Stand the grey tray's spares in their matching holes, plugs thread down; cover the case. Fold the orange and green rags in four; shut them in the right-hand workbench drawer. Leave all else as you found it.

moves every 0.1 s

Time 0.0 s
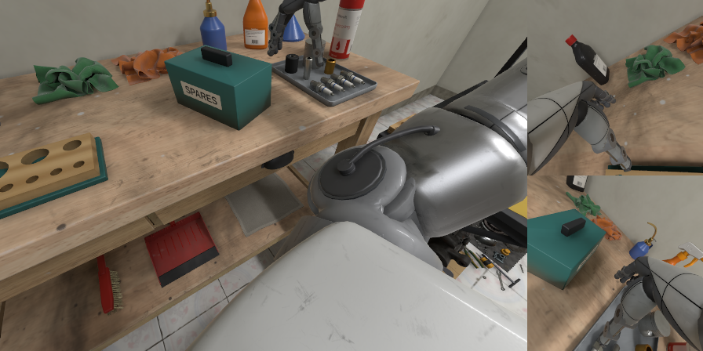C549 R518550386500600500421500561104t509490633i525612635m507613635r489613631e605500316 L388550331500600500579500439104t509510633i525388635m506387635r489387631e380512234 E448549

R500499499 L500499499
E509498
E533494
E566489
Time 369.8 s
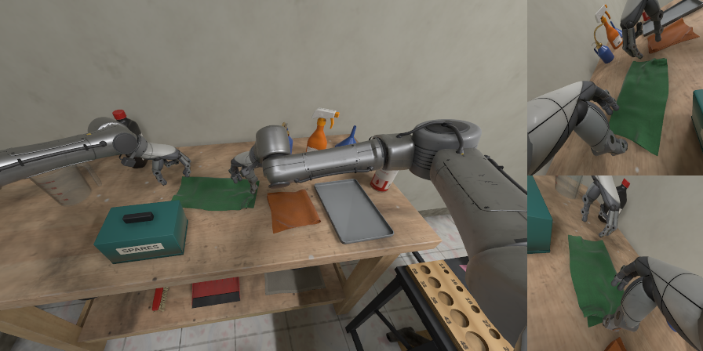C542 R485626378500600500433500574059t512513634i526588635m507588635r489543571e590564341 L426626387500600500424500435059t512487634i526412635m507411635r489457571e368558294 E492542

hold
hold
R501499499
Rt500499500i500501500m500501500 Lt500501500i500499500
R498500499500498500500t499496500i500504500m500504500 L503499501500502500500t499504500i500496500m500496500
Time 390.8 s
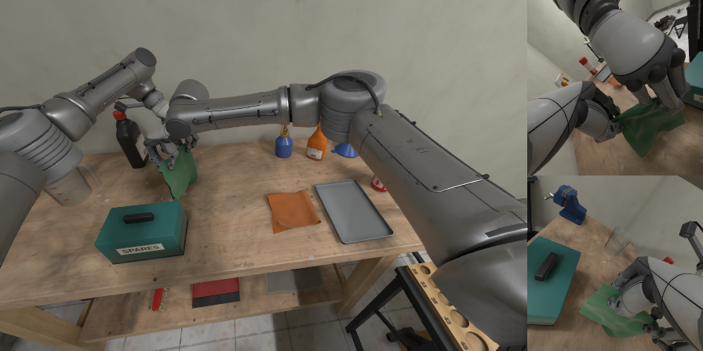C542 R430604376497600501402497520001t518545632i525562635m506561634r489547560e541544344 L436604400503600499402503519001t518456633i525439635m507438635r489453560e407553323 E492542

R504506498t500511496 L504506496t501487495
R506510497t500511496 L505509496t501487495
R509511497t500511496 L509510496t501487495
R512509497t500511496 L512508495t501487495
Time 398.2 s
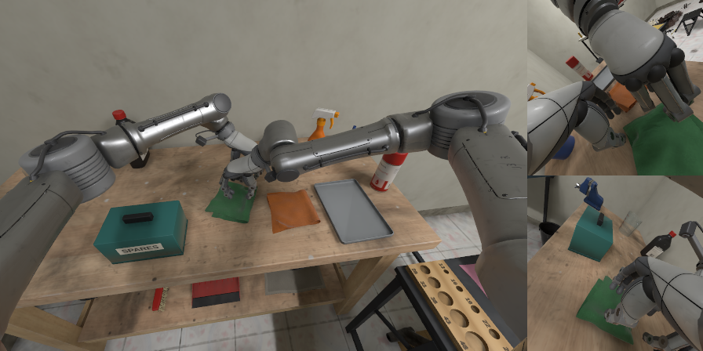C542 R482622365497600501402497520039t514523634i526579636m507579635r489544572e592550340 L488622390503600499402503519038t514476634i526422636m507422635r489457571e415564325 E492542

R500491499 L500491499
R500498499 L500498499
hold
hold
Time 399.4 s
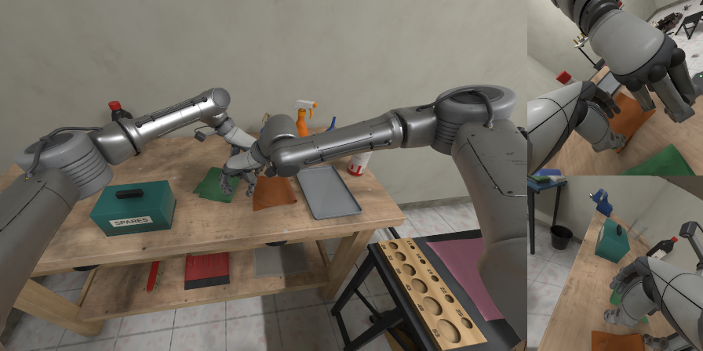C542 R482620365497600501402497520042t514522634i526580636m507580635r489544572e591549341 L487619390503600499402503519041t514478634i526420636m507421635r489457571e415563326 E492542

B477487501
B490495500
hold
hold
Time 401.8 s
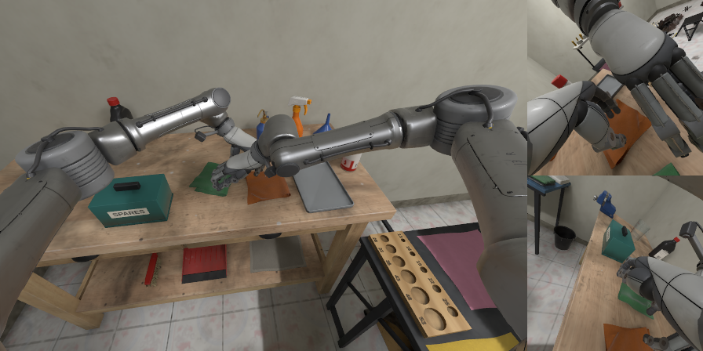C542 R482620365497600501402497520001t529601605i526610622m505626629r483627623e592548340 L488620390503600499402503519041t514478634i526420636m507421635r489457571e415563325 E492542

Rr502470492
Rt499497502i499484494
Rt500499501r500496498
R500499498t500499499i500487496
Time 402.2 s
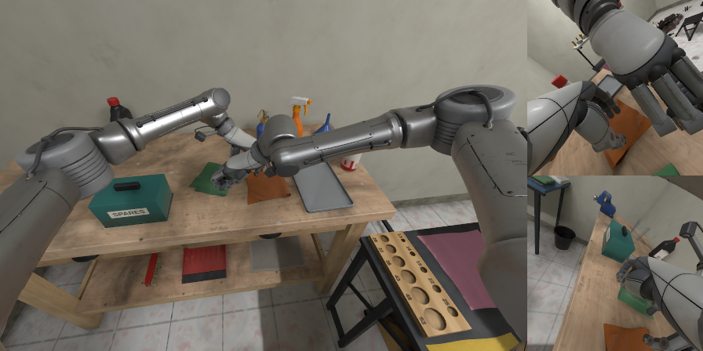C542 R482620365497600501402497520000t528595610i525602618m505591620r486586615e592548340 L488620390503600499402503519041t514478634i526420636m507421635r489457571e415563325 E492542

R502500494502498498500i500488496
R505501488505496495500
R508503481508493492500t499497501i500489497
R511504477509491489500t500499499
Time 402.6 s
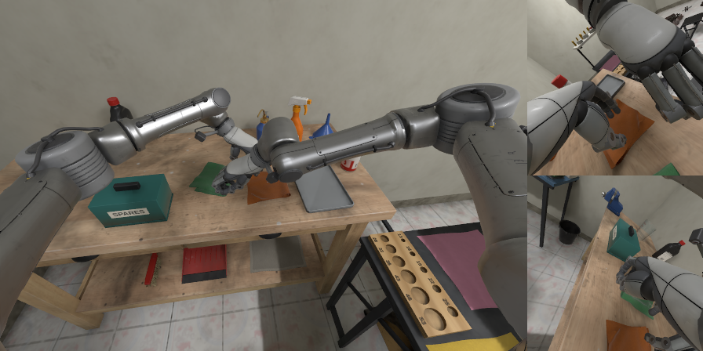C542 R485621361503600508401502514000t528593609i525602617m505591620r486585614e592548340 L488620390503600499402503519041t514478634i526420636m507421635r489457571e415563325 E492542

R512504475510490488500i499490497
R511504475510490489500
R512505475510490489500
R512505475510490488500i500491498
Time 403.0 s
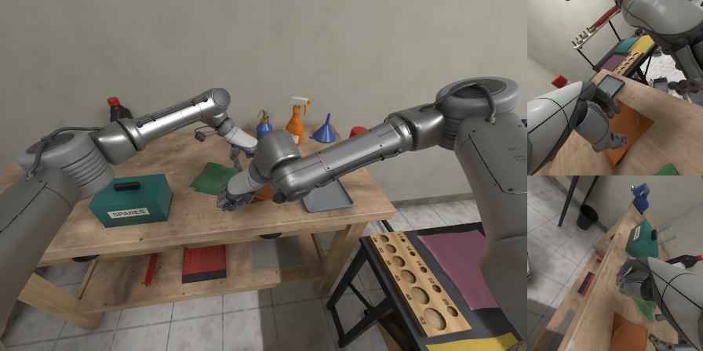C542 R491623351518595524402518501000t528592609i525601617m505591620r486585614e591545340 L488620390503600499402503519041t514478634i526420636m507421635r489457571e415563325 E492542

R512506476510490488500t500500499
R511507477510490488500
R510508478510490488500e483498505
R510509480510490489500e483499505
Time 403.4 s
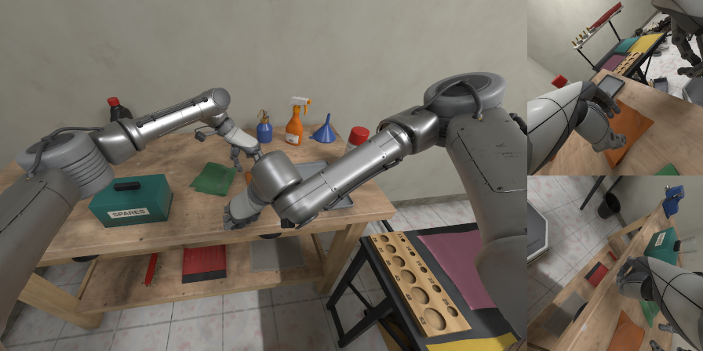C542 R496626342528586543407535491000t528591608i525601616m505591620r486585614e586544342 L488620390503600499402503519041t514478634i526420636m507421635r489457571e415563325 E492542

R509511483510491489500i500492498e482502506
R509513484510491488500
R508515485511490488500t500501499
R507515487511490489500t500500499
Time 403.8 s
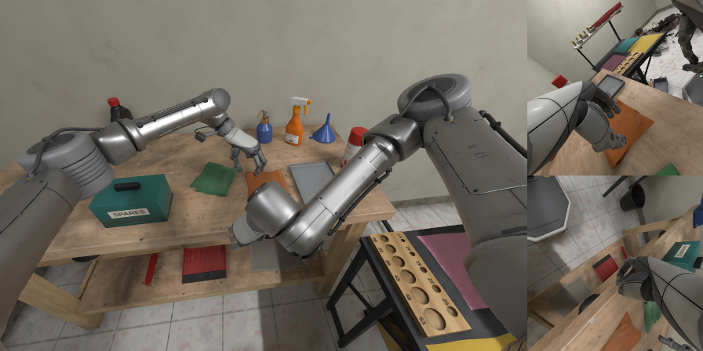C542 R500630337534574558415550486000t528591608i526601616m505591620r486585614e577547344 L488620390503600499402503519041t514478634i526420636m507421635r489457571e416563325 E492542

R507516488510490489500t500500499
R507517489510490488500
R506518491510491488500t500501499
R505519492510491489500t500501500
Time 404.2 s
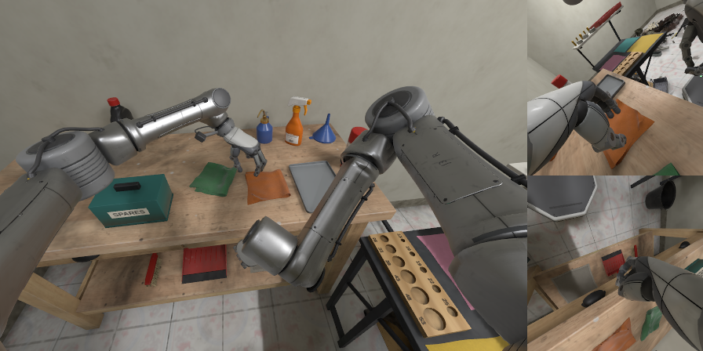C542 R504638333535556575429568483000t528591608i526601616m505591620r486585614e566553346 L488620390503600499402503519041t514478634i526420636m507421635r489457571e416563325 E492542

R505520493510490489500
R505520494511490488500t500501499
R506520494511490488500t500501500e468517498
R506520494510490489500t500501499
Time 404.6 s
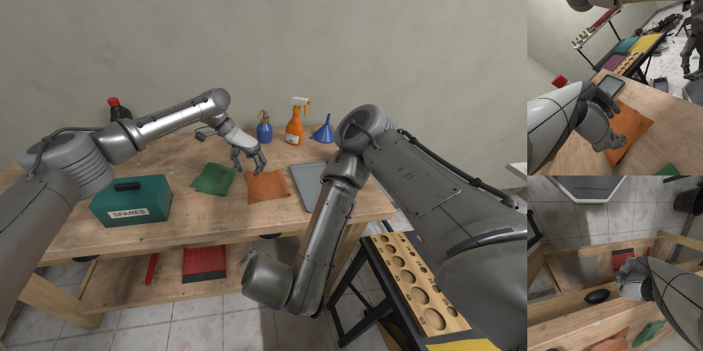C542 R506646332531536588444582486000t528591608i526601616m505591620r486585614e552561346 L488620390503600499402503519041t514478634i526420636m507421635r489457571e416563325 E492542

R505520495510490489500t500501500
R505520495510491489500t500501499
R505520496510491489500i499493498
R505520498510490489500
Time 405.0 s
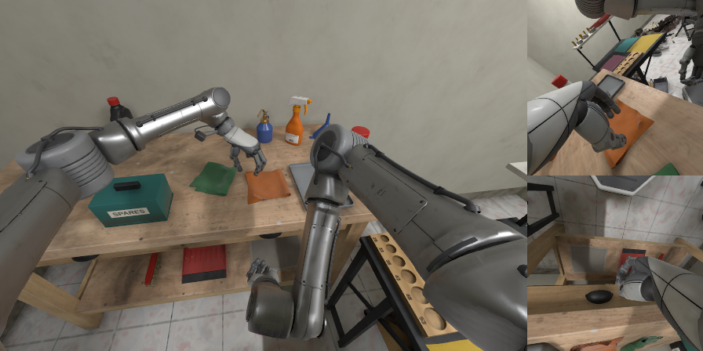C542 R508654330522518596460591492000t528591608i525601616m505591620r486585614e541571343 L488620390503600499402503519041t514478634i526420636m507421635r489457571e416563325 E492542

R505520499510490489500t500500499e485524491
R504520500510491489500e494529491
R503519502510491489500t500501499i500494499e500530491
R503519504510490489500t500501500i500494499e502528491
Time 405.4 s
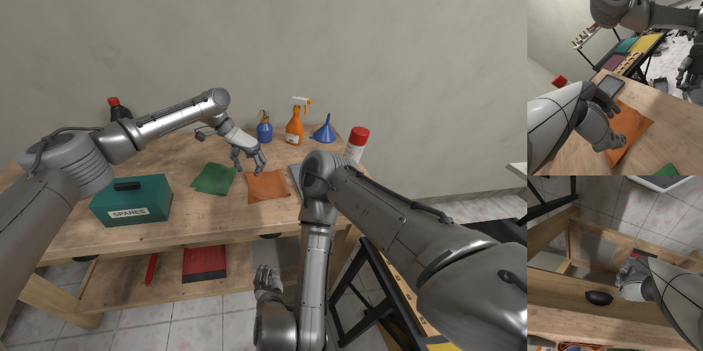C542 R509663331509500600477597503000t527590607i525600616m505591620r486585614e537583339 L488620390503600499402503519041t514478634i526420636m507421635r489457571e416563325 E492542

R503519506510490488500e504526491
R501519507510490489500e511527491
R501516507509491490500t500501499e517526492
R502513506507493492500t500501500e518521493
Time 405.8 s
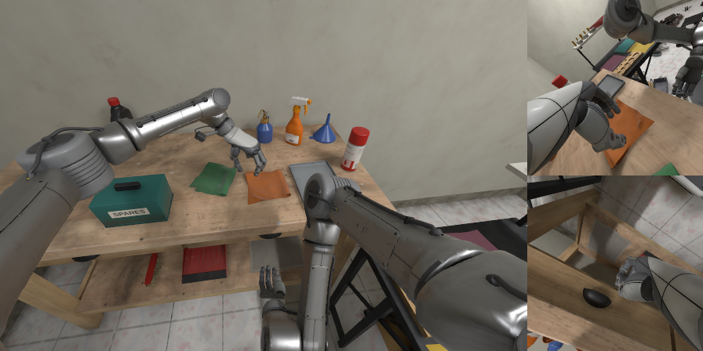C542 R509670335493484598492598515000t528591608i525601616m505591620r486585614e541595335 L488620390503600499402503519041t514478634i526420636m507421635r489457571e416563325 E492542

R501510504505495494500t500501499e514515495
R501507503504496496500e510510497
Rt500500499e506504499
R500500500500499499500t500499500
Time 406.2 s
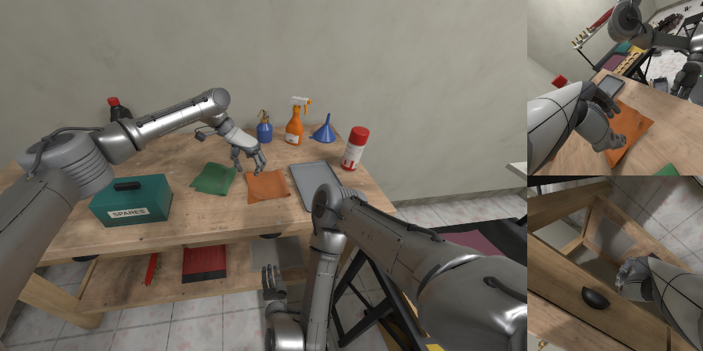C542 R509673336486479597497598521000t528590608i525601616m505591620r486585614e545601333 L488620390503600499402503519041t514478634i526420636m507421635r489457571e416563325 E492542

Rt500501500
Rt500501499
Rt500501500e505502500
Rt500501499e524512496
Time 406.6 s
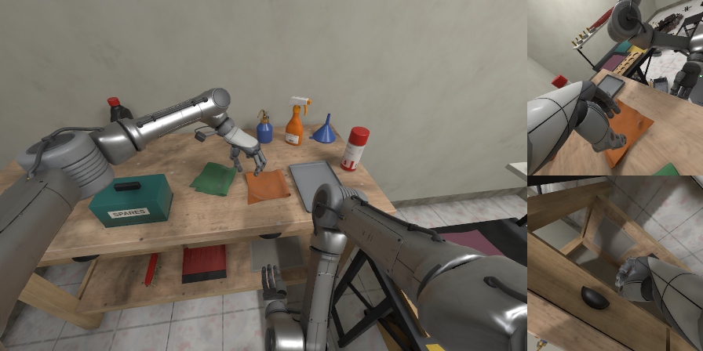C542 R509673336486479597498598521000t527590608i525600616m505591620r486585614e546601333 L488620390503600499402503519041t514478634i526420636m507421635r489457571e416563325 E492542

R500500499t500501500e543522490
Rt500501499e550528484
Rt500501500e550529479
Rt500501499e547529474
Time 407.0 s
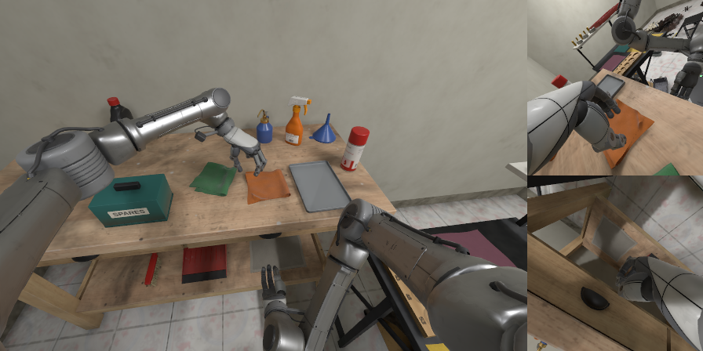C542 R508673336487480597497598520000t527590608i525600616m505591620r486585614e565612327 L488620390503600499402503519041t514478634i526420636m507421635r489457571e415563325 E492542

R500499499e544529469
R500499498e540529464
Re536529460
Re532528456
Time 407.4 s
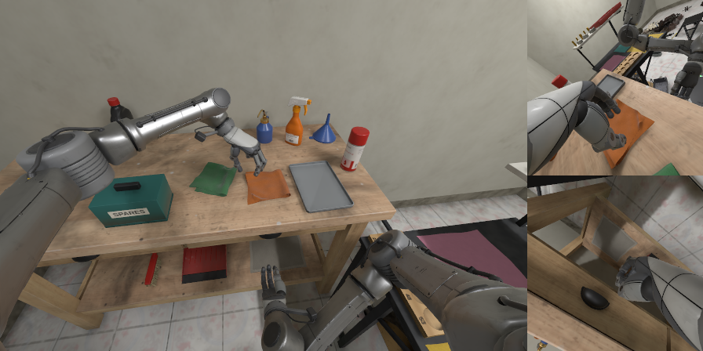C542 R508673336487480597497598520000t527590608i525600616m505591620r486585614e582625312 L488620390503600499402503519041t514478634i526420636m507421635r489457571e416563325 E492542

Re528527453
Re523526450
Rt500500499e517522454
R501500499t500501499e509512473
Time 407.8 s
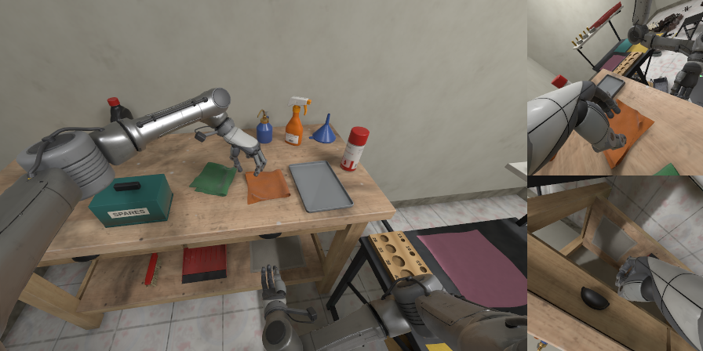C542 R508673336487480597497598520000t527590608i525600616m505591620r486585614e592636291 L488620390503600499402503519041t514478634i526420636m507421635r489457571e416563326 E492542

Rt500501500e503504491
Rt500501500
Rt500501499
Rt500500499
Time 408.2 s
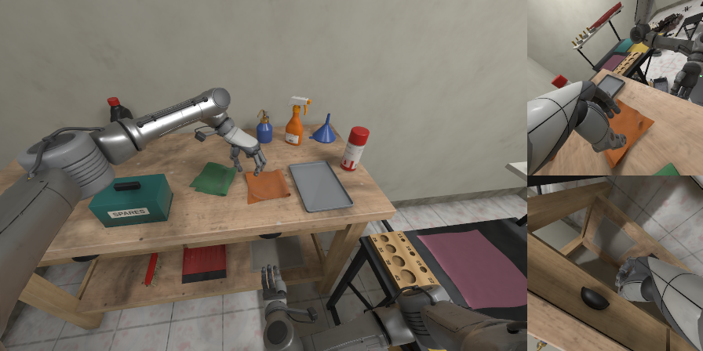C542 R509674336486479597497598521000t527590608i525600616m505591620r486585614e593637289 L488620390503600499402503519041t514478634i526420636m507421635r489457571e416563326 E492542

R501499502500501502500t500501499
R504500506500503503500
R506501512500506505500t500501500
R508502518499509507500
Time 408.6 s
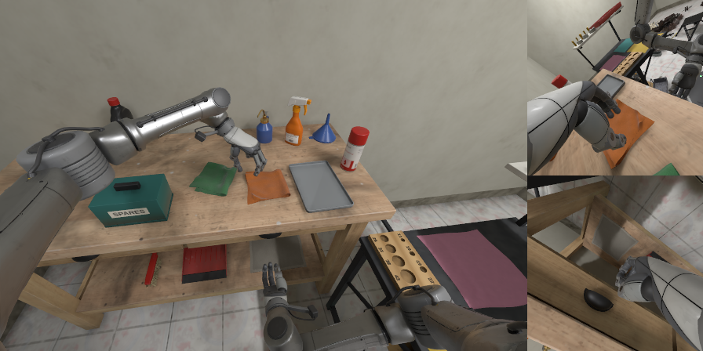C542 R510674340492479597494598521000t527590608i525600616m505591620r486585614e593637289 L488620390503600499402503519041t514478634i526420636m507421635r489457571e416563326 E492542

R509503520499510508500t500501499
R510503520499509508500t500500499
R510503521499509509500t500501499
R510502521499510509500t500500499
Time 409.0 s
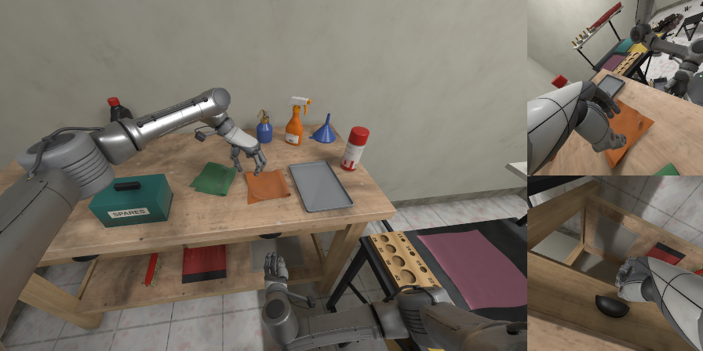C542 R515676349508480598484597521000t527589608i525600616m505591620r486585614e592637289 L488620390503600499402503519041t514478634i526420636m507421635r489457571e416563326 E492542

R508501522499508507500
R505500523499506505500t500501499
R502498522500504503500t500501500
R499497518t500502499e495495512
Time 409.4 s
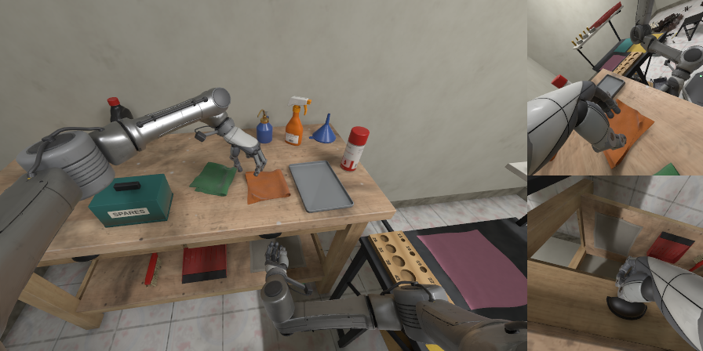C542 R518676359520482596479595522000t527589608i525600616m505591620r486585614e590637291 L488620390503600499402503519041t514478634i526420636m507421635r489457571e416563326 E492542

R498497514t500501500
R498498510t500501499
R499498505
R500499501
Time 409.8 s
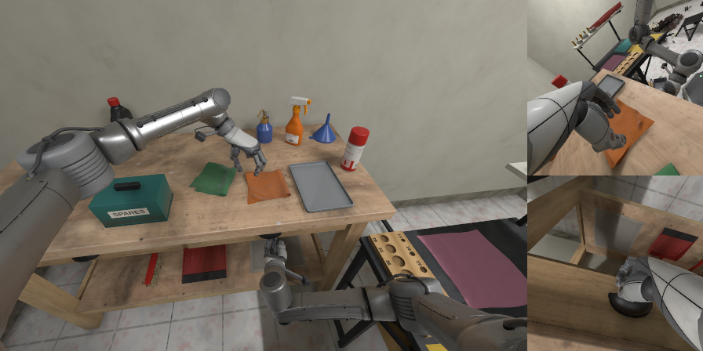C542 R518676364520482596478595522000t527589608i525600616m505591620r486585614e589636294 L488620390503600499402503519041t514478634i526420636m507421635r489457571e416563325 E492542

hold
hold
hold
R499497500
R499495501
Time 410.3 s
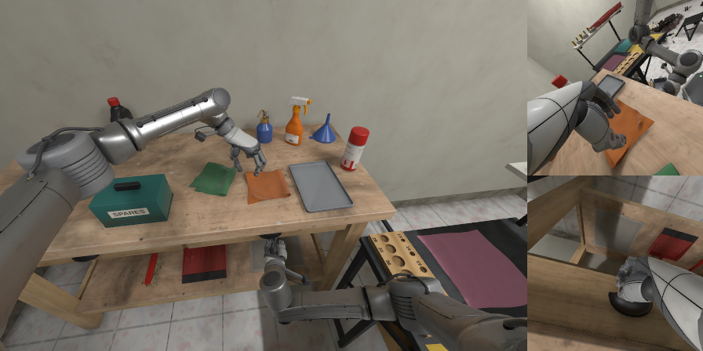C542 R518675364520482596479595522000t527589608i525600616m505591620r486585614e589636294 L488620390503600499402503519041t514478634i526420636m507421635r489457571e416563326 E492542

R499492501
R499490500
R499490500
R500490500t500500499
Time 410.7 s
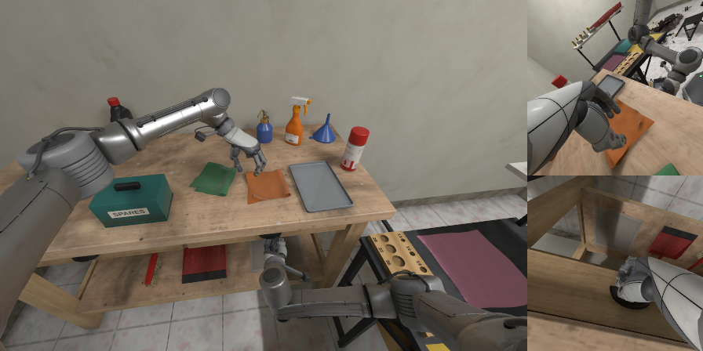C542 R517672365520483596479595522000t527589608i525600616m505591620r486585614e589635295 L488620390503600499402503519041t514478634i526420636m507421635r489457571e416563325 E492542

R500491499t500501499
R499491499i500495499
R499492500i500495500
R499493501
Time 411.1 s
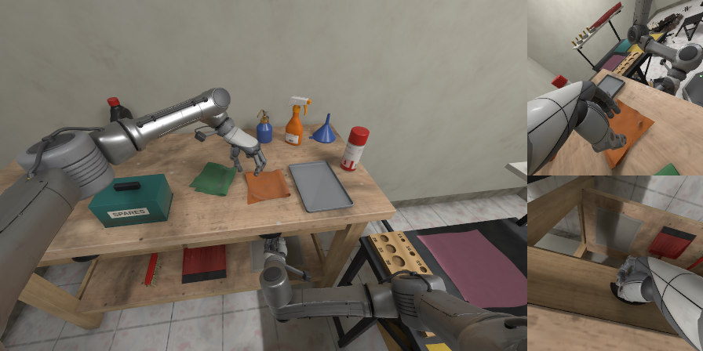C542 R517669364520483597479595521000t528591606i526601615m505591620r486586614e590635295 L488620390503600499402503519041t514478634i526420636m507421635r489457571e416563325 E492542

Rt500500501
R499495502501500501500t500500502r500498500
Rt500502500i499494500r500497500
Rt501503499
R499496502t501504497r500496499
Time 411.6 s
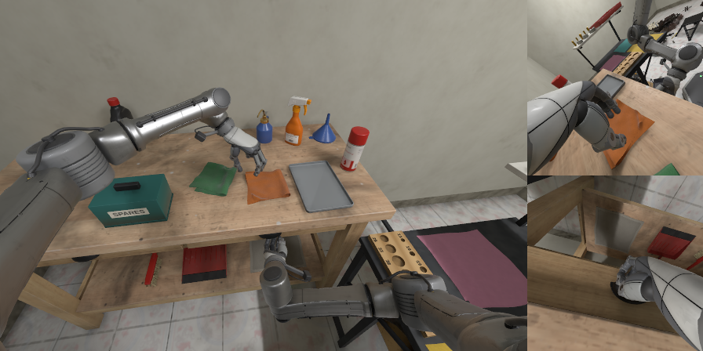C542 R517669364520483597479595521000t528593606i525602616m505591620r486587615e590635295 L488620390503600499402503519041t514478634i526420636m507421635r489457571e415563326 E492542

R500496501t501503498r500495499
R500497499t500501499
R500497495t500498501r500494499
R501497492
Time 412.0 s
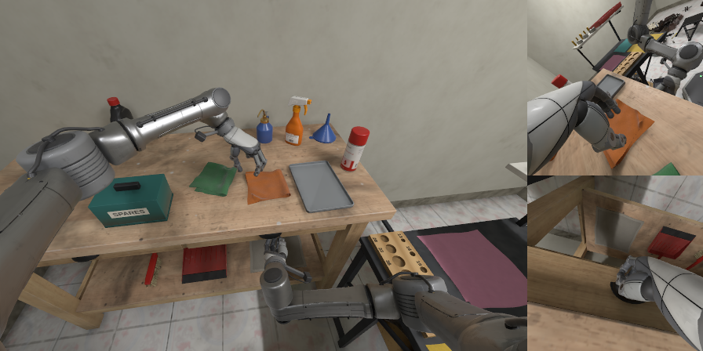C542 R518669363520483596479595522000t528592607i525602616m505591620r486586615e591635294 L488620390503600499402503519041t514478634i526420636m507421635r489457571e416563325 E492542

R501497490
R501498488t500499501r500494499
R501499485i500494499m501499499r501493498
R501499483t500501499i500494499r501492497
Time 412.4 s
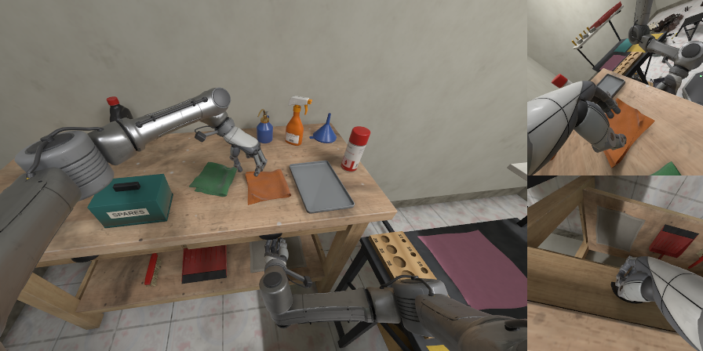C542 R519668360522480596479595524000t527590608i525600616m505593621r485588616e591636292 L488620389503600499402503519041t514478634i526420636m507421635r489457571e416563324 E492542

R500499482t500501499i500492499m501497498r502491496
R501499482r502490496
R501499482m501496498
R501499483i500494499m501496498r501490496
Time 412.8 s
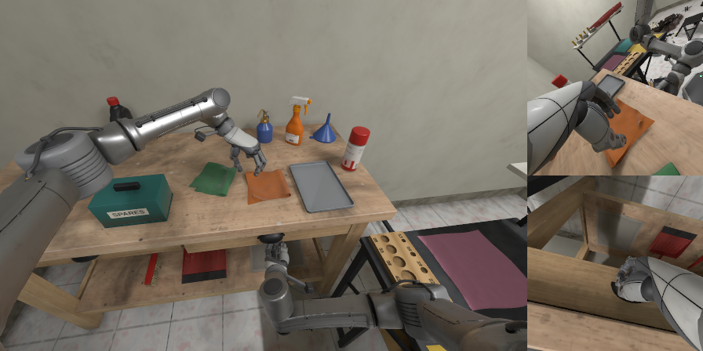C542 R519668356522480595479595525000t527590608i525600616m505592621r485588615e591637290 L488620389503600499402503519041t514478634i526420636m507421635r489457571e415563324 E492542

R501499485r502489495
R501499487m501496497
R500499489i499492499r502489495
Rt500501499e505497503
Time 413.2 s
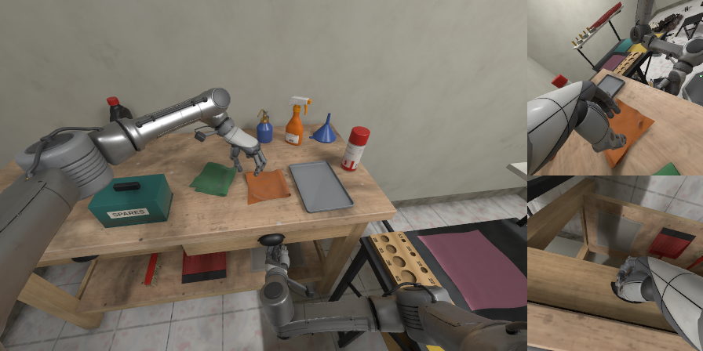C542 R519668354522480595479595525000t527590608i525600616m505591620r485586614e592637289 L488620389503600499402503519041t514478634i526420636m507421635r489457571e415563324 E492542

Rm501496498r501489495
hold
R500499492r501489495
R501499488r502489495
R501499483
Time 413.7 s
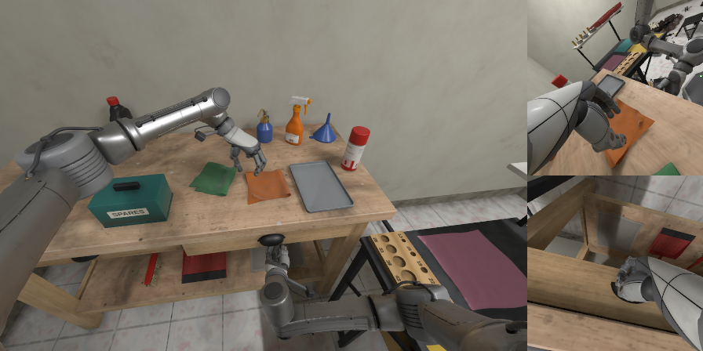C542 R519668354522480595479595525000t527590608i525600616m505591620r485586614e592637289 L488620389503600499402503519041t514478634i526420636m507421635r489457571e415563324 E492542

R502499476r502488495
R503498472t500501500
R503498470t500501499
R503499471t500501500
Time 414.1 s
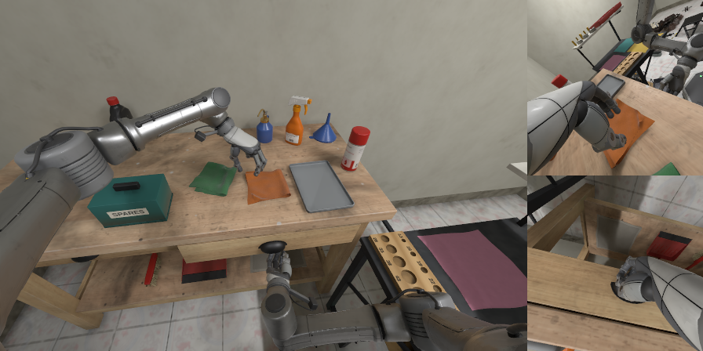C542 R520668346522481595479595524000t527590608i525600616m505591620r486586614e593638285 L488620389503600499402503519041t514478634i526420636m507421635r489457571e415563324 E492542

R503499471t500501499
R503499471t500501500
R504498471t500501499
R504498471t500501500
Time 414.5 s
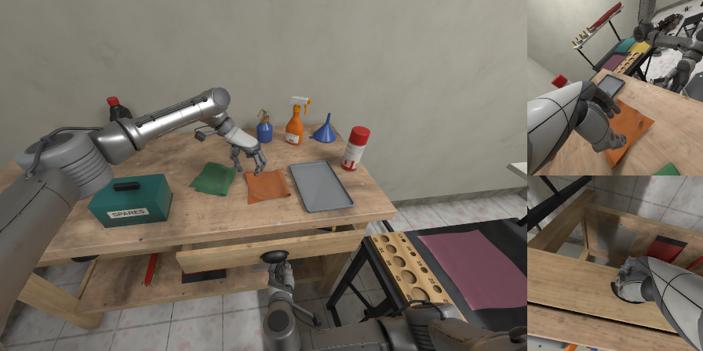C542 R522668337522481596479595524000t527590608i525600616m505591620r486585614e595640280 L488620389503600499402503519041t514478634i526420636m507421635r489457571e415563324 E492542

R503498471t500501499e508499491
R504499471t500501500e508499491
R504499471t500501499e508500490
R504498471t500501500
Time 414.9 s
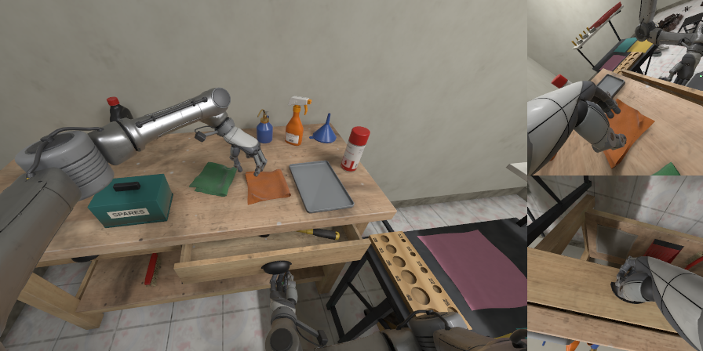C542 R523669330522480595479595524000t527590608i525600616m505591620r486585614e596641276 L488620389503600499402503519041t514478634i526420636m507421635r489457571e416563325 E492542

R504498470t500501499r502488495
R504499471t500501500
R504499471t500501499
R504499471t500501500
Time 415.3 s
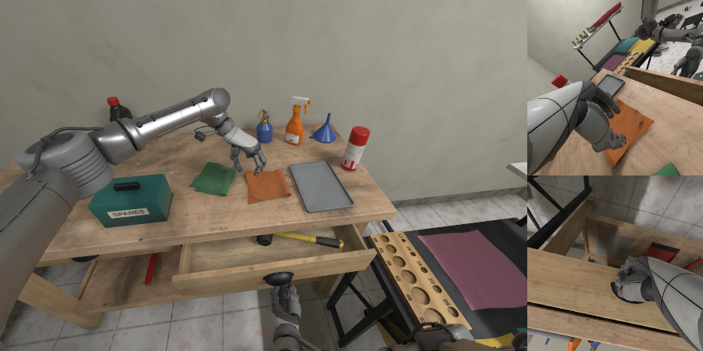C542 R524669320523480595479595524000t527590608i525600616m505591620r486585614e597642270 L488620390503600499402503519041t514478634i526420636m507421635r489457571e416563325 E492542

R504498471t500501499
R504498471t500501500m500498498
R504499473t500501499
R503499475t500501500
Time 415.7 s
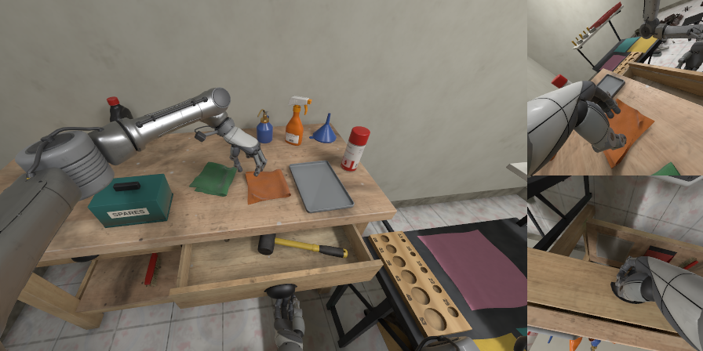C542 R525669311522481595479595524000t527590608i525600616m505591620r486585614e598643265 L488620390503600499402503519041t514478634i526420636m507421635r489457571e416563325 E492542

R503498478t500501499r501488494e507500483
R503498481t500501500e508500481
R502499484t500501499e507499487
R502499486t500501500m501498499
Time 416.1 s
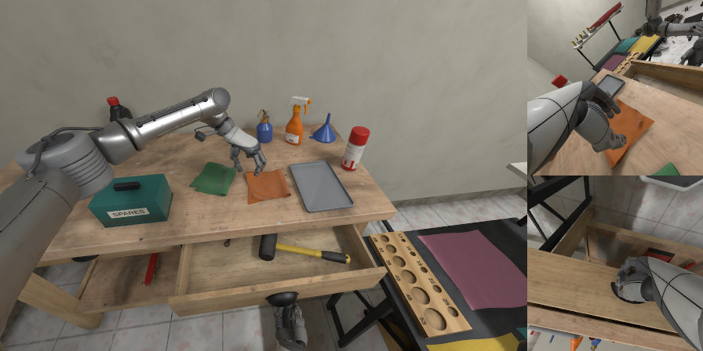C542 R526669306523481595479595524000t527590608i525600616m505591620r486585614e599644258 L488620390503600499402503519041t514478634i526420636m507421635r489457571e416563325 E492542

Rt500501499
Rt500500499
Rt500501499r502488495
Rt500501500
R501498491t500501499
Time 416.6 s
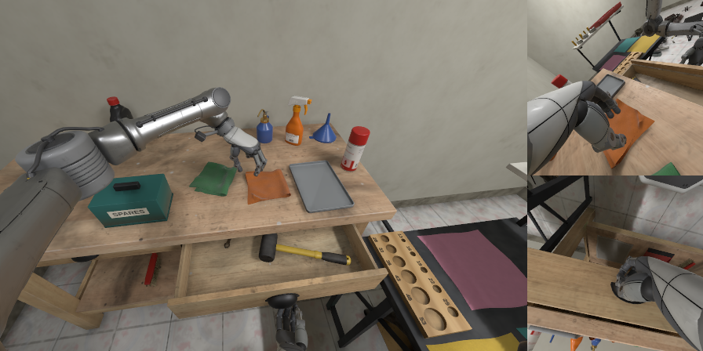C542 R526669305522481595479595524000t527590608i525600616m505590620r486585614e599644258 L488620390503600499402503519041t514478634i526420636m507421635r489457571e416563325 E492542

R501498488
R502498484t500501500
R502498482t500501499
R502498482
